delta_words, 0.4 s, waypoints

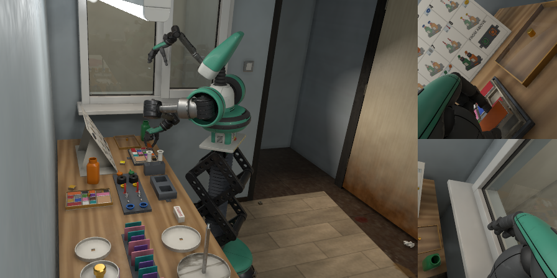R -279 411 2284, 0 100 0, -94 0 34, 96, tips 15 -12 123, 21 106 124, 4 106 125, -12 107 121, -28 104 102. L -291 882 2094, -18 97 -17, 97 21 14, 15, tips 15 -24 124, 15 -63 125, 7 -45 63, -10 -43 56, -22 -41 51. Base. Camera 933, 3 36 93, 100 -9 0

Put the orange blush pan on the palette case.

R right 0t500500500r500500500l500500500 L right 5 down 2 away 6 cw 1 close 15t501489497i502511497m500500500r500501500l501501500 B500500500
